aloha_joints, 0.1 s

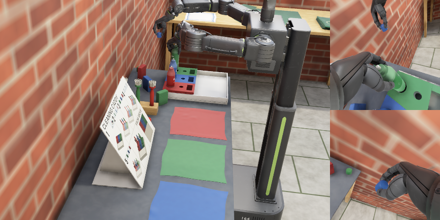R joints 96 61 -97 81 -100 52 -143, 635 -365 202, 3 17 -98, 99 -16 0, 20, tips 13 21 104, 21 52 106, 6 55 105, -8 36 47, -18 35 42. L joints 93 2 -98 84 68 -52 62, 510 -180 168, -11 -15 -98, -83 55 1, 37, tips 13 -15 104, 20 -64 105, 4 -64 105, -8 -36 47, -18 -35 42. Torso joints 758. Base. Camera 292 1920 996, 11 -86 -50, -99 -15 4
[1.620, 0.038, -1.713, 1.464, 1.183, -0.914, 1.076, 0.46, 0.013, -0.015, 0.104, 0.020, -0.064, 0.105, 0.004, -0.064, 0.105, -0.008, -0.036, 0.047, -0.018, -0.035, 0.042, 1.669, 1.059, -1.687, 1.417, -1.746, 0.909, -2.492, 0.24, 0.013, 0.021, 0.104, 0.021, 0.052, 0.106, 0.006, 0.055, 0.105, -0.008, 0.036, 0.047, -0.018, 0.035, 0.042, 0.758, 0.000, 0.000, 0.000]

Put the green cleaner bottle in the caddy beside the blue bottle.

[1.605, 0.039, -1.716, 1.458, 1.182, -0.905, 1.073, 0.28, 0.015, -0.039, 0.098, 0.019, -0.052, 0.102, 0.005, -0.052, 0.101, -0.008, -0.036, 0.047, -0.018, -0.035, 0.042, 1.669, 1.060, -1.687, 1.419, -1.746, 0.909, -2.491, 0.06, 0.017, 0.051, 0.092, 0.017, 0.037, 0.100, 0.005, 0.042, 0.099, -0.008, 0.036, 0.047, -0.018, 0.034, 0.043, 0.758, 0.000, 0.000, 0.000]
